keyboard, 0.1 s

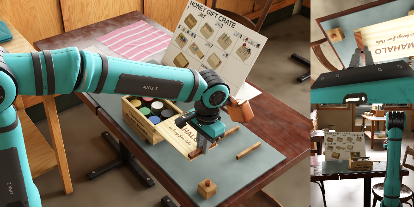R 151 834 818, 0 100 0, -60 0 80, 15. Camera 934, 0 63 78, 100 -1 0

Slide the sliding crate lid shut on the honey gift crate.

> a9 f1 w13 x15
